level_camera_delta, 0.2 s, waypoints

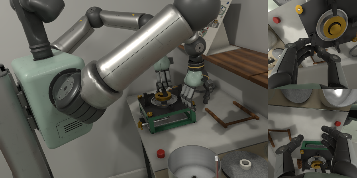R 190 427 773, -1 100 0, -94 -1 -33, 51, tips 0 -35 145, 23 33 146, 0 34 147, -23 33 147. L 90 406 965, 8 100 0, 22 -2 97, 4, tips 0 12 144, 23 -9 147, 0 -9 146, -23 -10 146. Base. Camera 1448, -7 38 92, 99 17 0

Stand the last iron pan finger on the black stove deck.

R500500500500500500501t500500500i500500501m500500500r500500499 L503505494496459500496t500477488i500513494m500512495r500512495 B500500500
